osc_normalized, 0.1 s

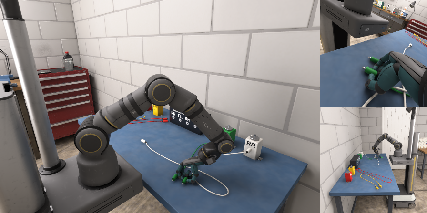R 320 -170 -2, -41 -11 -91, -27 96 0, 3, tips 15 27 89, 15 49 91, 6 36 58. Base. Camera -120 -555 526, 60 72 -34, 76 -65 -2

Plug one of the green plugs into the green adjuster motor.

[0.000, 0.000, 0.017, 0.000, 0.000, 0.000, 1.00, 0.000, 0.000, 0.000, 0.000, 0.000, 0.000, 0.000, 0.000, -0.008, 0.000, 0.000, 0.000]
